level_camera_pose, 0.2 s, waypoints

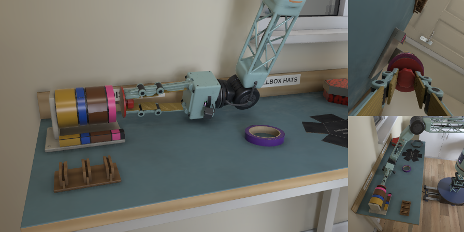R -114 269 870, -95 0 -30, 11 -93 -36, 37. Camera 350, 0 34 94, 100 0 0
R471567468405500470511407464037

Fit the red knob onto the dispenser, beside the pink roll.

R469567467405500470511407464029
